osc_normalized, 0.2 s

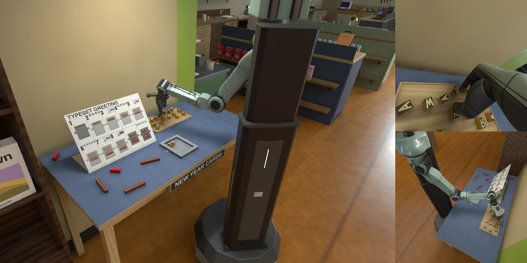R 471 505 62, 3 0 -100, 99 11 3, 18, tips 19 30 149, 20 83 150, 8 53 90, -13 48 79. Base. Camera -1082 460 835, 85 -12 -51, -11 -99 4

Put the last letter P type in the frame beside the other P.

[0.133, 0.027, -0.044, 0.001, 0.002, -0.062, 0.68, 0.000, 0.000, 0.000, 0.000, 0.000, 0.000, 0.000, 0.000, 0.000, 0.000, 0.000, 0.000, 0.000, 0.000, 0.000]
